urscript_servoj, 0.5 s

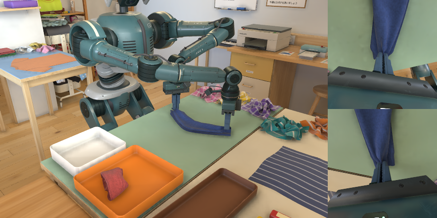R joints 79 -10 -88 40 -100 84 -158, 555 59 34, 1 0 -100, -47 88 0, 3. L joints 96 23 -116 129 80 -68 75, 281 63 34, -1 0 -100, -51 -86 0, 3. Torso joints 299. Base. Camera 1040 -816 565, -62 66 -42, 73 69 -1
servoj([1.3809, -0.1734, -1.5443, 0.6916, -1.7416, 1.4607, -2.7639]) # right
rq_move(247) # right
servoj([1.6772, 0.4063, -2.0183, 2.2430, 1.4014, -1.1928, 1.3120]) # left
rq_move(247) # left
set_torso([0.299])
set_base([0.000, 0.000, 0.0000])

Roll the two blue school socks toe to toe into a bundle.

servoj([1.3688, -0.1938, -1.5503, 0.6577, -1.7460, 1.4463, -2.7762]) # right
rq_move(255) # right
servoj([1.6608, 0.4084, -2.0344, 2.2391, 1.3749, -1.1847, 1.3156]) # left
rq_move(255) # left
set_base([0.000, 0.000, 0.0002])
